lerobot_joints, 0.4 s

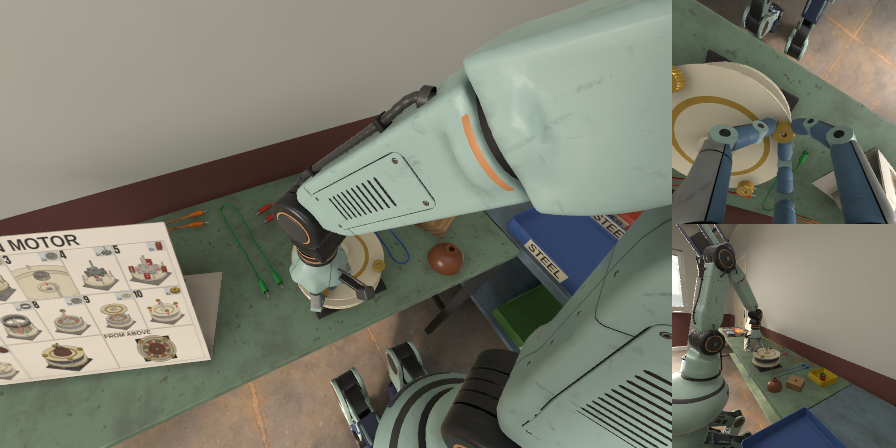R joints -24 -6 137 -7 39 -59, 251 114 103, 0 0 -100, 3 100 0, 19, tips 0 -18 146, 15 9 146, -14 10 146. Torso joints 163. Base. Head -25 55. Camera 46 180 623, 52 -24 -82, -42 -91 0
{"j1.pos": -23.9, "j2.pos": -6.2, "j3.pos": 137.3, "j4.pos": -7.4, "j5.pos": 38.7, "j6.pos": -59.0, "grip.pos": 13, "thumb_x.pos": 0.0, "thumb_y.pos": -18.2, "thumb_z.pos": 145.8, "index_x.pos": 14.6, "index_y.pos": 8.8, "index_z.pos": 145.7, "middle_x.pos": -14.4, "middle_y.pos": 9.7, "middle_z.pos": 145.6, "t1.pos": 163.4, "forward.pos": 0.0, "left.pos": 0.0, "turn_left.pos": 0.0, "pan.pos": -25.0, "tilt.pos": 54.9}

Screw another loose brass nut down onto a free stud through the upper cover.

{"j1.pos": -23.8, "j2.pos": -6.1, "j3.pos": 137.1, "j4.pos": -7.2, "j5.pos": 39.1, "j6.pos": -4.2, "grip.pos": 3, "thumb_x.pos": 0.0, "thumb_y.pos": -6.3, "thumb_z.pos": 140.8, "index_x.pos": -0.2, "index_y.pos": -0.3, "index_z.pos": 136.9, "middle_x.pos": -0.6, "middle_y.pos": -0.9, "middle_z.pos": 136.9, "t1.pos": 163.5, "forward.pos": 0.0, "left.pos": 0.0, "turn_left.pos": 0.0, "pan.pos": -25.2, "tilt.pos": 54.9}
